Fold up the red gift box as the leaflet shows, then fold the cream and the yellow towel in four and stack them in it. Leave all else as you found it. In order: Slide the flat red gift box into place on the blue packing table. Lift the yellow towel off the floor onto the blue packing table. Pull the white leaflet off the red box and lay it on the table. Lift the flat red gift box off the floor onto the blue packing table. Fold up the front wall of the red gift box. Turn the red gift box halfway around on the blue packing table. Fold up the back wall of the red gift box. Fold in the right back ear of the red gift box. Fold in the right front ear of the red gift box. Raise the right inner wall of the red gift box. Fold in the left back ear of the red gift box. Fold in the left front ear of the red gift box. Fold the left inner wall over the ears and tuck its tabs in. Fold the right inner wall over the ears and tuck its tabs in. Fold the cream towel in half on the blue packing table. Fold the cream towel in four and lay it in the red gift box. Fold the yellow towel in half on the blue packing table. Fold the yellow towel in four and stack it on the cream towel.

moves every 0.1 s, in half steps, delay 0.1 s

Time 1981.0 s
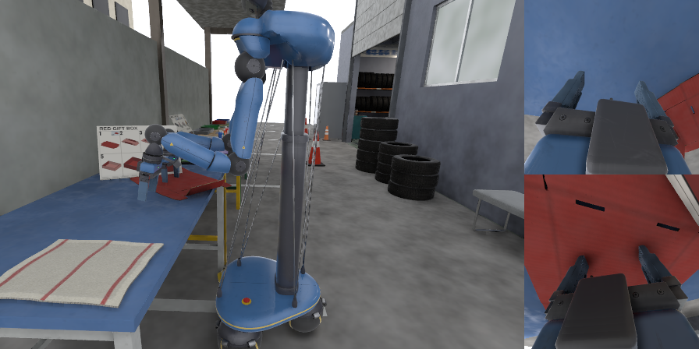C516 R379609604500600501525499597094e456558622 L394592496479598499495500600094e477564519

R491506463498484501500
R491506463498482501500
R492506465497484499500
R492506465497484499500
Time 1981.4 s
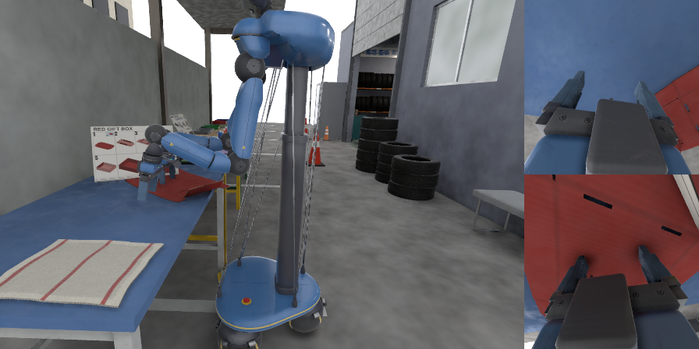C516 R378609598500600501515499599094e454557620 L394592496479598499495500600094e477564519

R491506463498484501500
R491506463498484501500
R490506466498484501500
R490506466498482501500
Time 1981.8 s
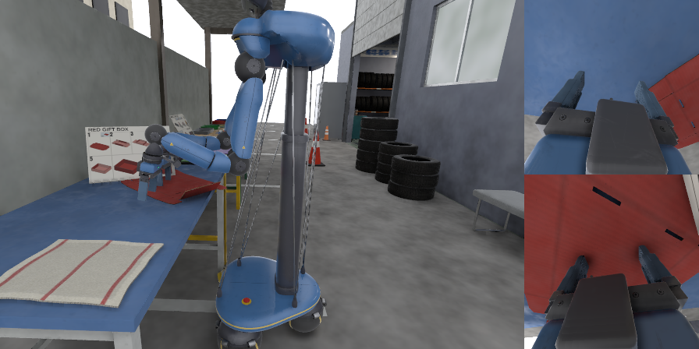C516 R375609590500600501502499600094e450555616 L394592496479598499495500600094e477564519

R490506469499482498500
R488506470499484498500
R488506470498484501500
R489506471498484501500
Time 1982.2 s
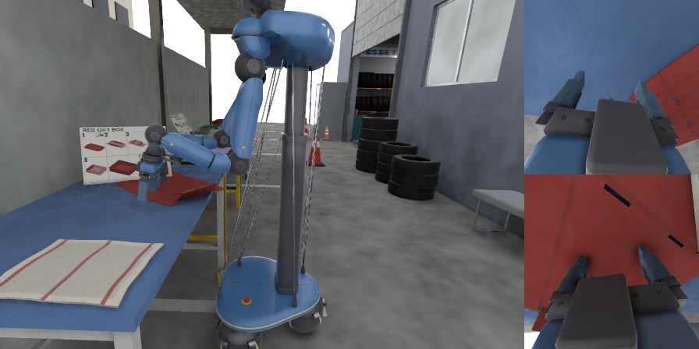C516 R373609584500600501492499600094e447553614 L394592496479598499495500600094e477564519

R489506471498484501500
R487506473498484501500
R487506473500484500500
R486506471499484498500
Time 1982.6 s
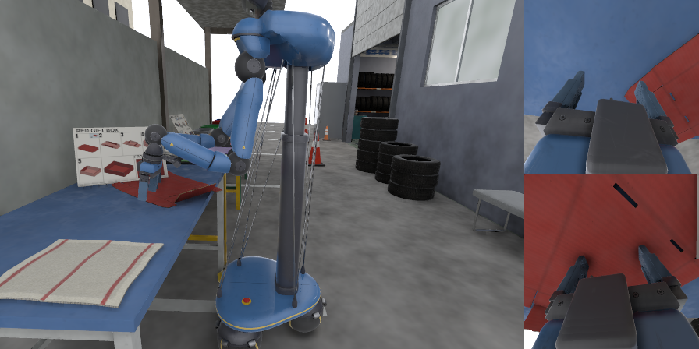C516 R370609577500600501479499598093e443550609 L394592496479598499495500600094e477564519

R487506473500484500500
R489506476498486501500
R492506479498488501500
R494506483498490501500
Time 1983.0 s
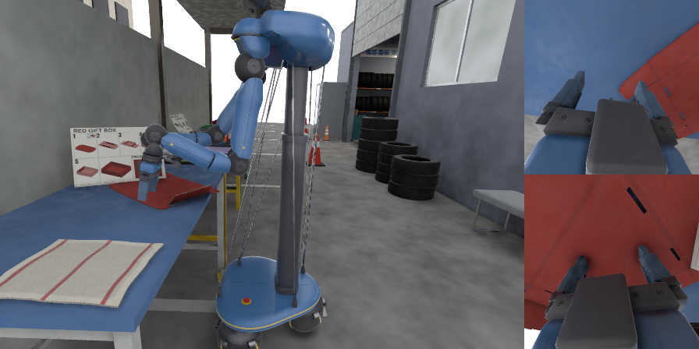C516 R368609573500600500471500596094e440547607 L394592496479598499495500600094e477564519

R495506489
R497506492500496500500
hold
hold
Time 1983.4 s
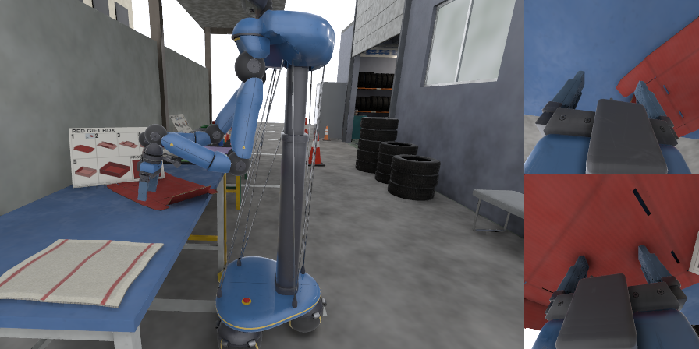C516 R367609571500600501467500594093e439546605 L394592496479598499495500600094e477564519

R500506500498500501500
hold
hold
R500498500 L492502505501502497500
R500490500 L482502513500504496500
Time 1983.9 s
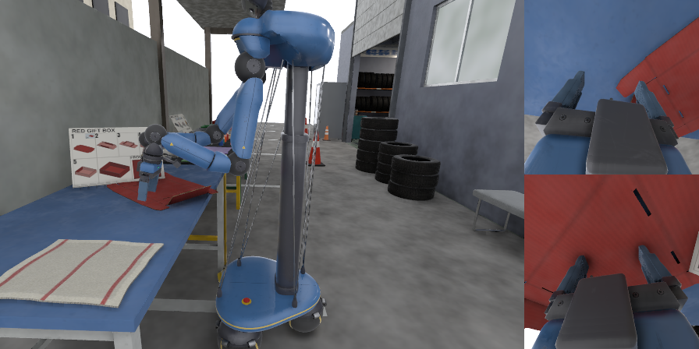C516 R367609571500600500467500594094e439546606 L394592496479598499496500600094e477564518

R502480499500502500500 L475504521500506496500
R506472501500504500500 L472506527500508493500
R516476506500512500500 L463506535499510491500
R525486510500520500500 L455508541499512491500
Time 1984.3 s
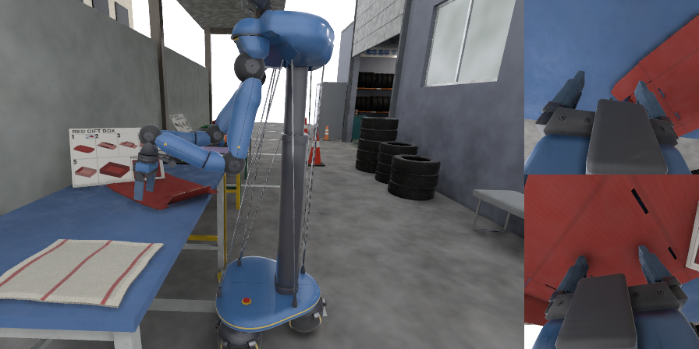C516 R368604571500600500469500595094e441547606 L388593501484599500501500600094e469563518

R530494510500524500500 L453508542499512491500
R528498511500524500500 L453508542499512491500
R529500512500524500500 L453508542501512490500
R531500511500524500500 L451508543501512490500
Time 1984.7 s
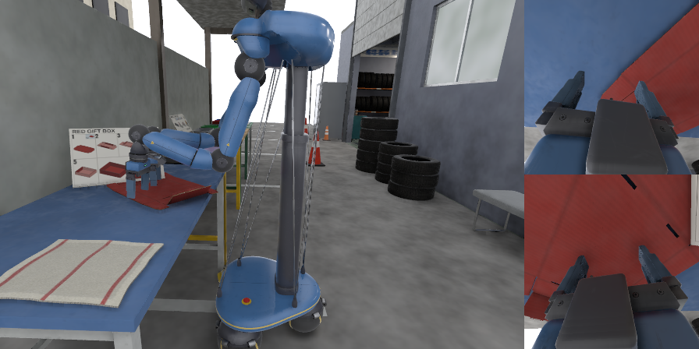C516 R374603573500600500487500599094e447552609 L377595511491600500510501599094e457559519

R530500510500524500500 L453506542499512491500
R530500510500524500500 L453506542500514493500
R531500511499524498500 L455508545500514493500
R529500512501524497500 L460508549500514496500
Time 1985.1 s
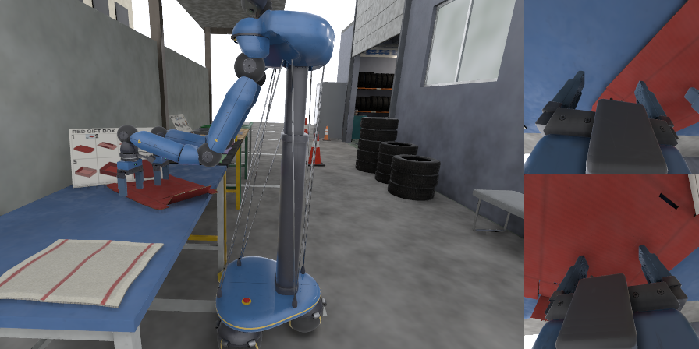C516 R381603576499600500506500600094e453555612 L367597520499600500520500598094e444554522

R528498511500524500500 L465508553501516497500
R530498510500524500500 L470508557500518500500
R531498511500524500500 L471506559500520500500
R531500511500524500500 L471506559501520502500
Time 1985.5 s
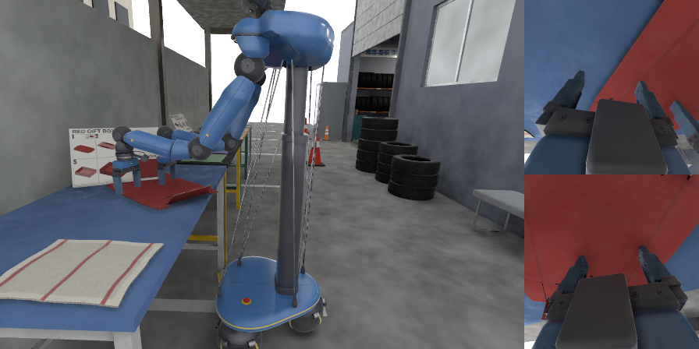C516 R387603578500600500524500597094e458558614 L359599532501600500533500595094e437549527

R528500511500524500500 L471506559501520502500
R528498511500524500500 L471508559500520500500
R531500511500524500500 L471508559500518500500
R530500510499524498500 L471508559501518502500
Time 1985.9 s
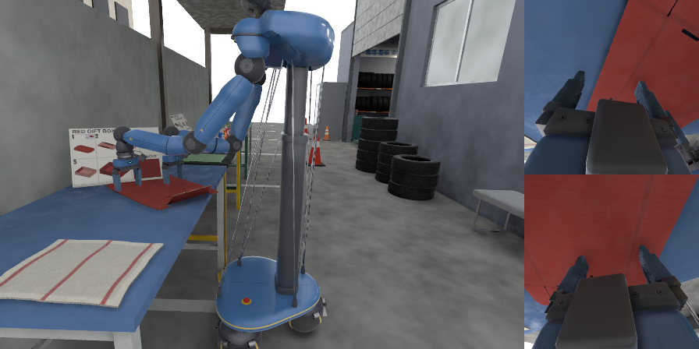C516 R394602580500600500542500591094e464560617 L353601545501600500547500588094e430543533

R530500510499526498500 L471506559501520502500
R528502511500524500500 L473506558500520500500
R523508509500518500500 L478512547500514500500
R516516506502512499500 L483518532501510502500
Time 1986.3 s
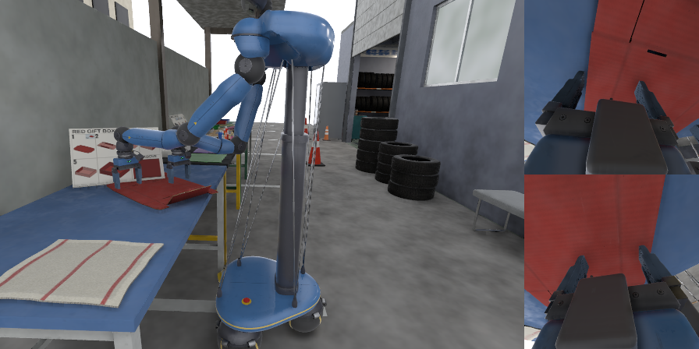C516 R400603583500600500558500582094e470562620 L347603558501600500559500581094e422534539

R508518502500506500500 L492520517
R504516500500502500500 L498518504
R502510499 L500512500500500500500
hold
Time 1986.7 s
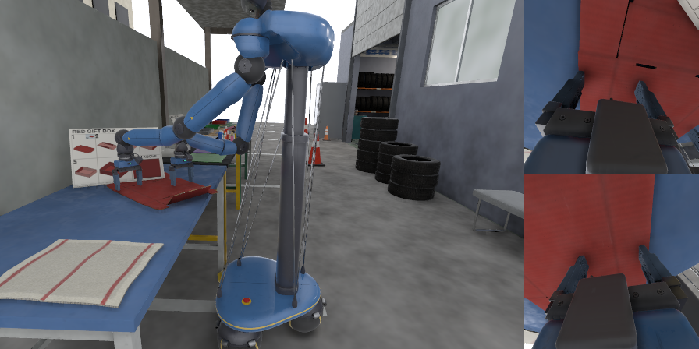C516 R402606583500600500561500579094e471562620 L345607561500600500561500579094e420532540

hold
hold
R498506501 L499506498
R498512501 L501510497
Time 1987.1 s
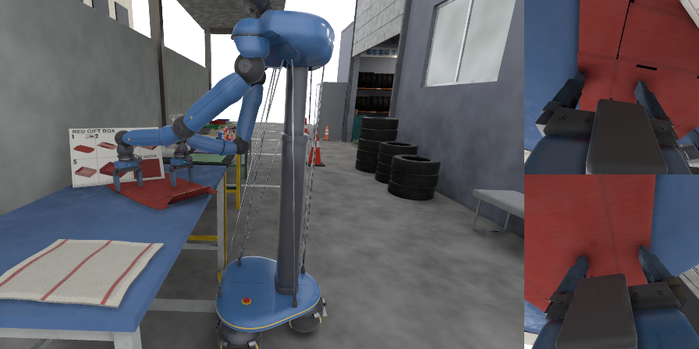C516 R402607583500600500561500579094e471562620 L345608561500600500561500579094e420531541

R500512500 L501510497
R500508500 L502510499
R500506500 L500508500
R502508499 L502510499500500500500
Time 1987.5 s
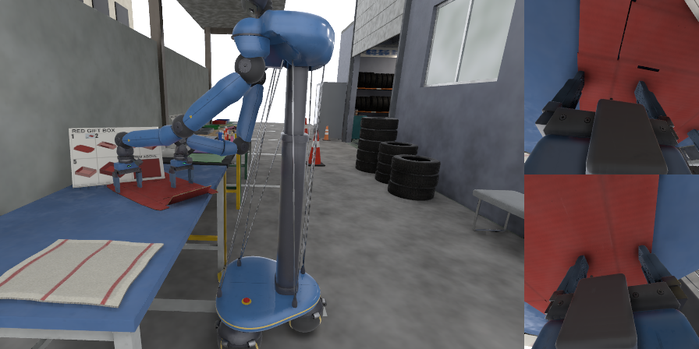C516 R402609583499600500561501579093e471562621 L345609561500600500561500579094e419530541

R507508503500498500500 L510510496500498500500
R513508509501494497500 L518510495500494500500
R516508514501490497500 L525510494500490500500
R517508515502490499500 L527510495499490498500
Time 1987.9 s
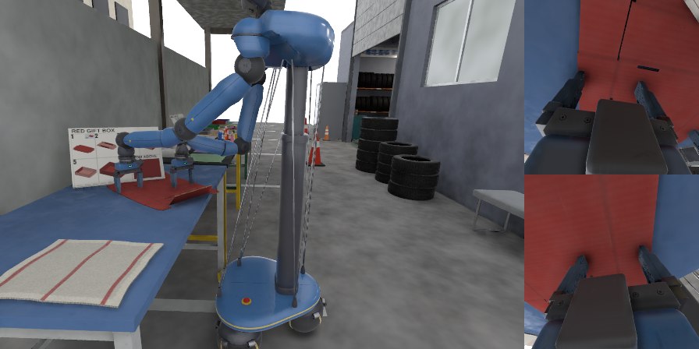C516 R403609584500600499558501581093e473563622 L347609560499600501558500581094e423535539

R517508515502490499500 L529510493499490498500
R515508519502488499500 L527510495499488498500
R513508520502488499500 L526510493499488498500
R511508521502488499500 L527510495499488498500
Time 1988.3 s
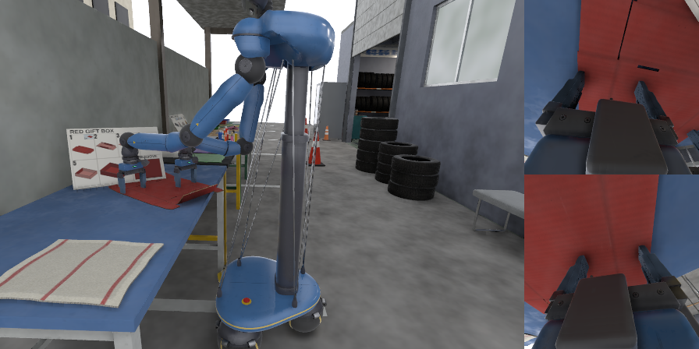C516 R406609587499600499552501585093e476563623 L351609559499600501553500585094e427540538

R511508521502486499500 L529510493499486498500
R509508522502486499500 L530510495499486498500
R508508523502486499500 L530510495499486498500
R506508525502486499500 L530510495499484498500
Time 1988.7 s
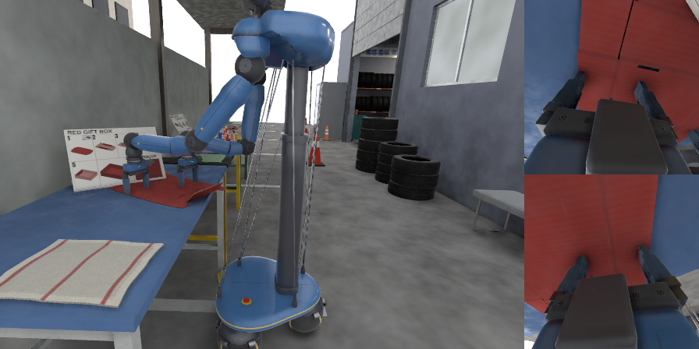C516 R408609592500600499542501591094e479564625 L357609558499600501543500590094e434546536

R504508526502484499500 L530510495499484498500
R503508527502484499500 L527510495499484498500
R501508528502484499500 L526510496499484498500
R498508527503484501500 L527510497499482498500
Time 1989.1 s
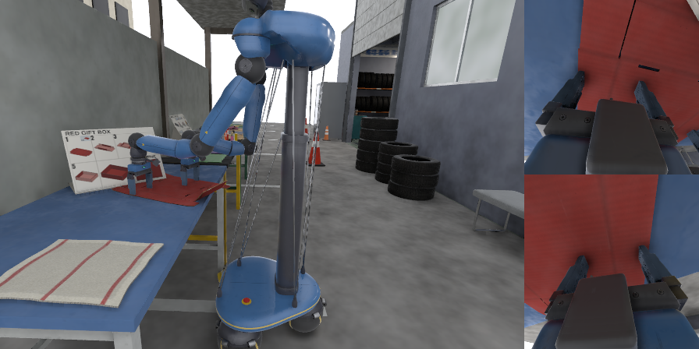C516 R409609597500600499531501595094e482564627 L362609557499600501532500595094e440550535

R494508528503484501500 L527510497499482498500
R492508529502482499500 L525510498499482498500
R490508530502482499500 L522510498499482498500
R488508529503482501500 L522510498501482497500
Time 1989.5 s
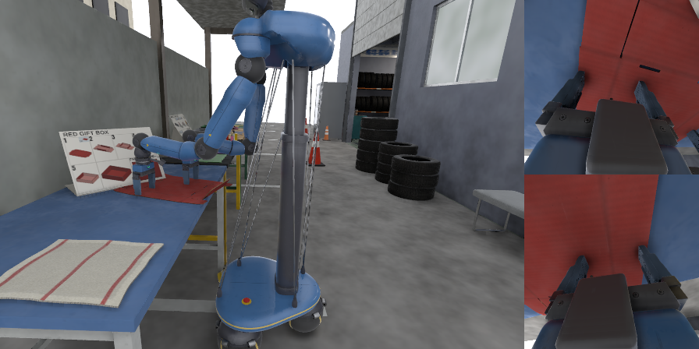C516 R408609602500600499518501598094e482564628 L367609557499600501519500598094e444552534

R484508527503482501500 L521510499500480496500
R482508528503482501500 L522510501498480497500
R479508527503482501500 L519510500499480498500
R477508527503482501500 L516510499499482498500
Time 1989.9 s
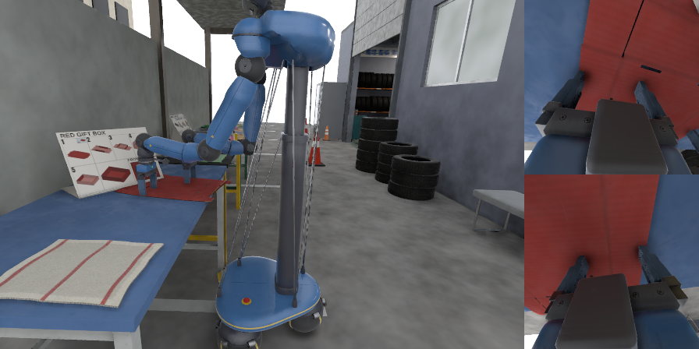C516 R405609607500600499504501600094e481564628 L370609556499600500505500600094e447554534

R471508525503482501500 L514510500499482498500
R471508525503482501500 L513510501499480498500
R468508525503482501500 L511510502499480498500
R466508521503482501500 L509510504501480497500
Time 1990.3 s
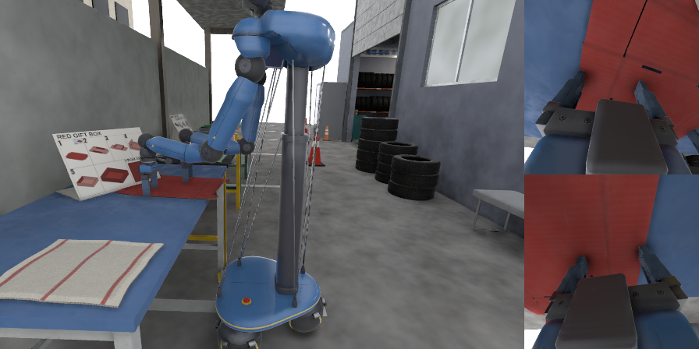C516 R400609611500600499492501600094e477564627 L372609557499600500493500600094e449555534

R463508521503482501500 L507510503501482497500
R462508519503482501500 L507510503499482498500
R460508518503484501500 L504510502499480498500
R459508517503484501500 L501510502501482497500
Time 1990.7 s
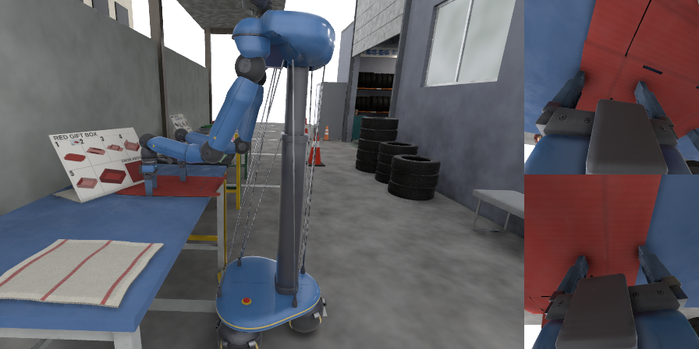C516 R392609615501600499477501597094e469562627 L373609557499600500477500597094e449555534

R457508515503484501500 L499510503501482497500
R457508515503484501500 L499510503499482498500
R456508513504484502500 L498510504500482500500
R455508512502486503500 L497510502500482500500
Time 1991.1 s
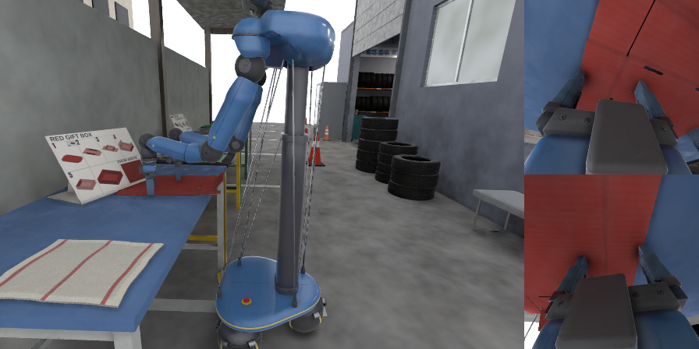C516 R385609618501600499465501594094e464561627 L372609558500600500467500594094e449555534

R454508510501486502500 L495510503501484497500
R453508508503486501500 L492510503501484497500
R455508507504486502500 L489510502500484500500
R457508506504488502500 L489510502500484500500
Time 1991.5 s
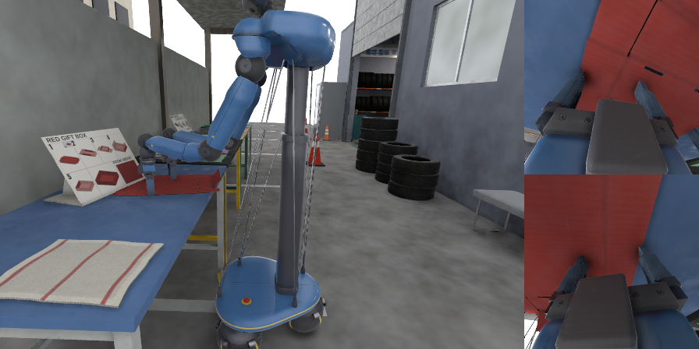C516 R375609619501600499454501589094e453557627 L371609558500600500455500589094e447554535

R458508505503488501500 L489510502499486498500
R457508503501488502500 L489510502501486497500
R459508502502490503500 L491510501500486500500
R461508501502490503500 L490510499500488500500
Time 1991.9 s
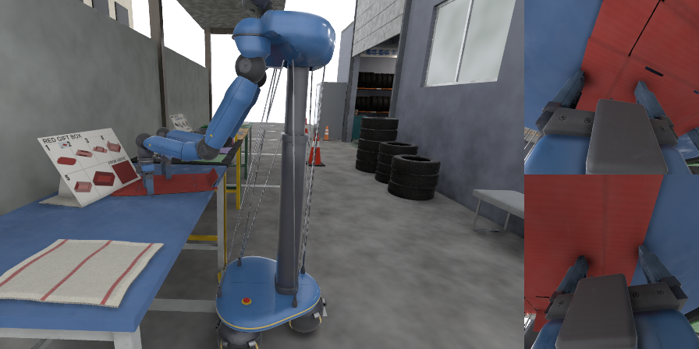C516 R367609620501600499446501584094e445554626 L368609559500600500447500585094e444552535

R462508500502490503500 L488510500501488497500
R462508500504492502500 L488510500500488500500
R462508500503492501500 L487510501500490500500
R465508501501494502500 L488510500501492497500
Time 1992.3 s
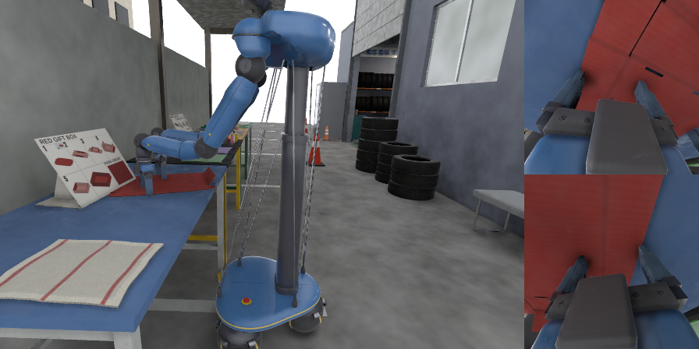C516 R360609620501600499439501579094e438549626 L366609559500600500440500580094e442551536

R477508501 L493510500500494500500
R491508501502500503500 L497510499
R496508500
hold
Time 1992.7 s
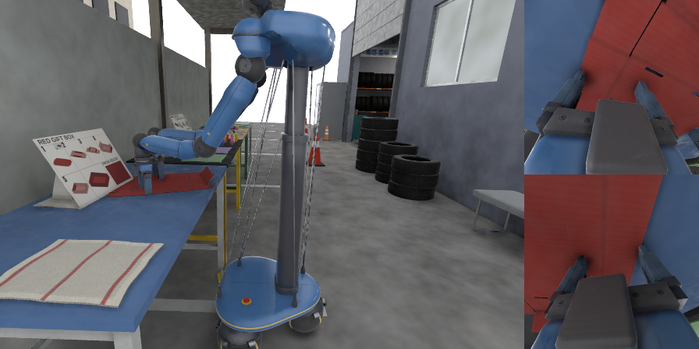C516 R357609620501600499438501579094e436548626 L365609559499600500439499579094e441551536

hold
R496502500 L500504500
R496494500 L500500500
R498482501501500502500 L500492500
R500472500498502501500 L499482498500500500500
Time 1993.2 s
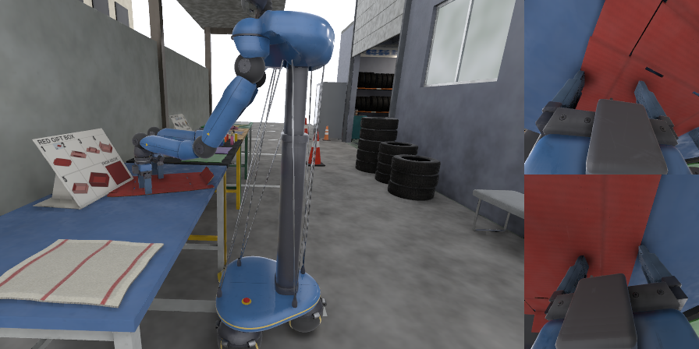C516 R357607620500600499438501579094e436548626 L365608559500600500439500579094e442551536

R492470498492510503500 L498476497501502502500
R480476498485520507500 L494474494501504502500
R475488497482524509500 L485484491503508501500
R470496498482526509500 L477494486503512501500
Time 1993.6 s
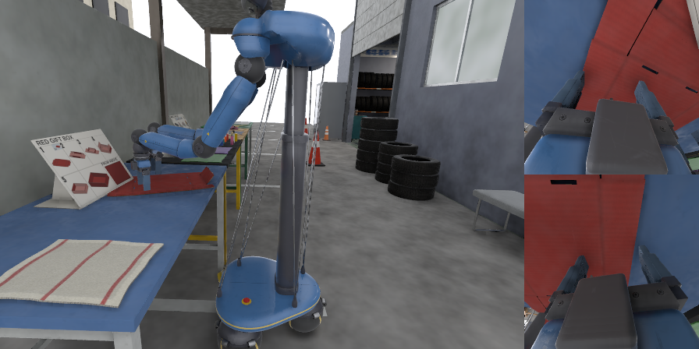C516 R353602619495599490448506585094e436548628 L363603558499600502442498581094e440550535

R467498497482526509500 L475502483504512502500
R469496496482526509500 L475502483504512502500
R472496497482526509500 L477500482504512502500
R471496499483526511500 L477500482504512502500
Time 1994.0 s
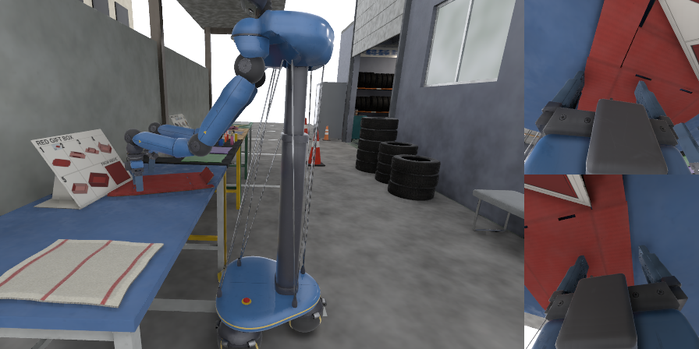C516 R346602619486597479466515593094e435547630 L357604554498600505450495586094e436548533

R470496498483524511500 L478502483504512502500
R470496498482524509500 L475502483504512502500
R468496499480526510500 L475502483504512502500
R467496497483526511500 L476500484504512502500
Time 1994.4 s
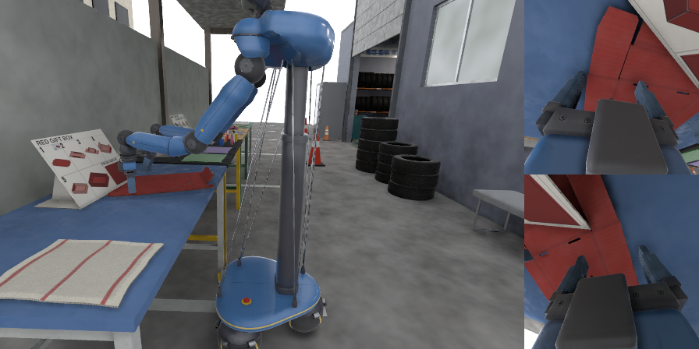C516 R339601618473592470483526595094e435547632 L352604550497600508458492590094e432545532

R465502486488518507500 L475500483504512502500
R463506479492510505500 L477502482504512502500
R468508475497506502500 L479500485503510501500
R474506478 L483500487501508502500
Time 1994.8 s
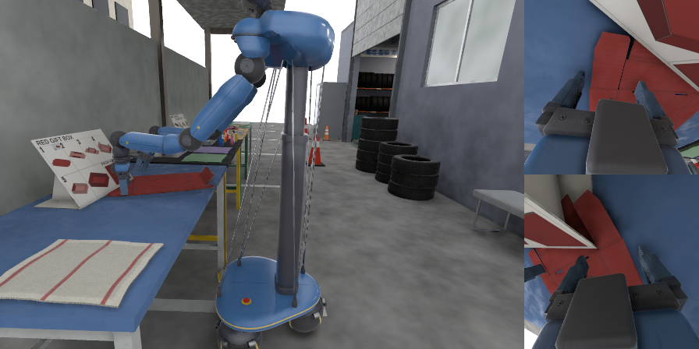C516 R332602615467588467491532594094e432545632 L347605547497599511466489593094e429542530

R482504483500500500500 L487500491501508502500
R489504490 L494500494
R494500494 L496498498501502502500
hold
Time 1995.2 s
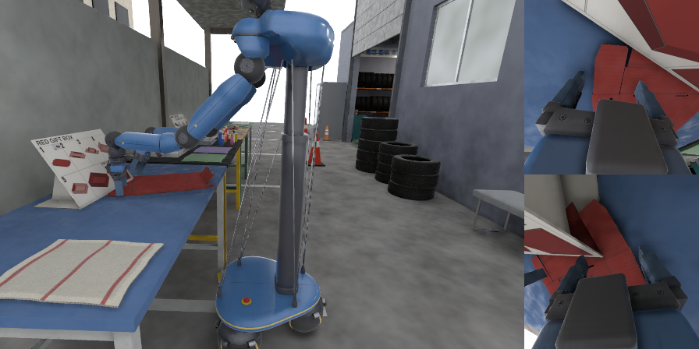C516 R329603612467588467491532594094e427541630 L344605545496599512470488595094e426540529

R502500499
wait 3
R500500500500500500460
R500500500500500500460
R500498500500500500460
hold
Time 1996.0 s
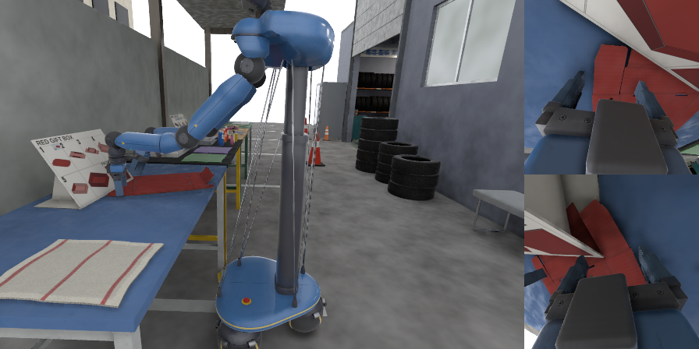C516 R329603612467588467491532594094e427541630 L345605545496599512470487595094e426540529

hold
R501500502500500500460
R501500502500500500460
R502500499500500500460
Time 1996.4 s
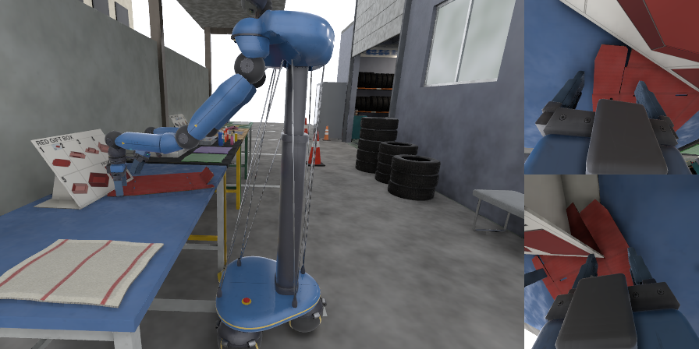C516 R329603612467588467491532594042e427541630 L345605545496599512470487595094e426540529

R502500499500500500464
hold
R500498500
hold
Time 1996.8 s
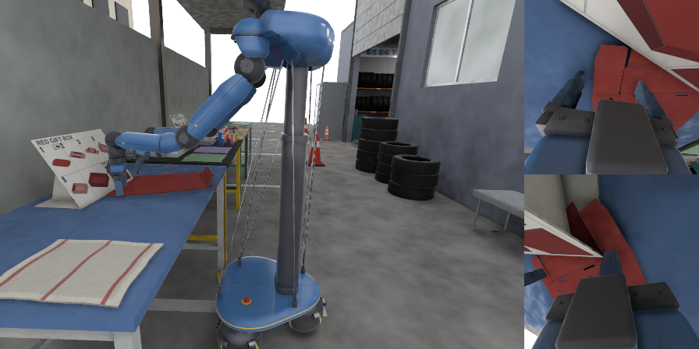C516 R329603612467588467491532594000e427541630 L345605545496599512470487595094e426540529

hold
hold
R500500500 L497500499
R501502497 L496502500
R500502496 L494502502
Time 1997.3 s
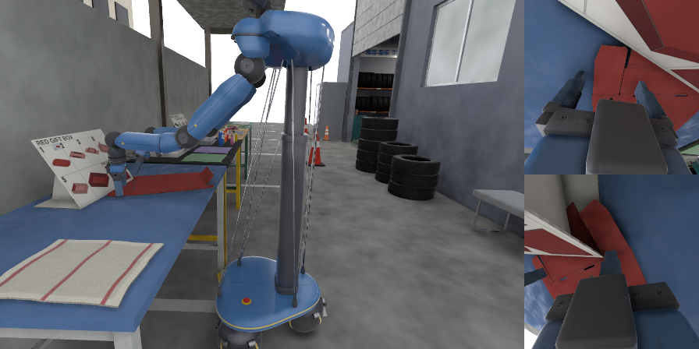C516 R329603611467588467491532594000e427541630 L344605545496599512470487595094e425539529

R498504494 L491504501
R498504494 L487504501
R500504493 L487504501500498500500
R499504491 L485506502
